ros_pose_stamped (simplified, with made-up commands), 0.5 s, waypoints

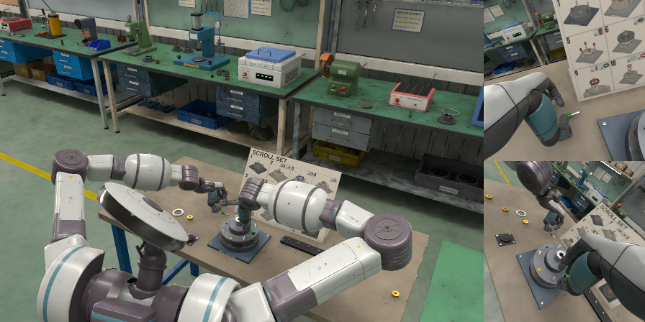R 625 -123 140, 0 0 -100, 95 31 0, 17, tips 22 39 153, 33 76 155, 9 77 155. L 839 52 30, -3 -29 -96, -99 10 0, 10, tips 24 -36 133, 26 -80 135, 9 -54 93. Base. Camera -525 -457 1104, 83 25 -50, 29 -96 0
right_pose: {position: {x: 0.6251, y: -0.1228, z: 0.1401}, orientation: {x: -0.587, y: -0.810, z: 0.001, w: 0.002}}
right_gripper: {position: 0.0169}
right_thumb: {thumb_x: 0.0216, thumb_y: 0.0392, thumb_z: 0.1530}
right_index: {index_x: 0.0335, index_y: 0.0763, index_z: 0.1551}
right_middle: {middle_x: 0.0091, middle_y: 0.0767, middle_z: 0.1546}
left_pose: {position: {x: 0.8392, y: 0.0523, z: 0.0302}, orientation: {x: 0.662, y: -0.735, z: 0.098, w: 0.110}}
left_gripper: {position: 0.0103}
left_thumb: {thumb_x: 0.0242, thumb_y: -0.0364, thumb_z: 0.1329}
left_index: {index_x: 0.0261, index_y: -0.0799, index_z: 0.1351}
left_middle: {middle_x: 0.0088, middle_y: -0.0542, middle_z: 0.0932}
base: {forward: 0.0000, left: 0.0000, turn_left: 0.000}

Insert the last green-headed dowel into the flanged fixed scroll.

right_pose: {position: {x: 0.6251, y: -0.1224, z: 0.1402}, orientation: {x: -0.587, y: -0.810, z: 0.001, w: 0.002}}
right_thumb: {thumb_x: 0.0214, thumb_y: 0.0385, thumb_z: 0.1537}
left_pose: {position: {x: 0.8368, y: 0.0447, z: -0.0004}, orientation: {x: 0.666, y: -0.732, z: 0.094, w: 0.109}}
left_gripper: {position: 0.0096}
left_thumb: {thumb_x: 0.0242, thumb_y: -0.0365, thumb_z: 0.1329}
left_index: {index_x: 0.0257, index_y: -0.0792, index_z: 0.1352}
left_middle: {middle_x: 0.0088, middle_y: -0.0542, middle_z: 0.0935}
base: {forward: 0.0000, left: -0.0001, turn_left: 0.000}
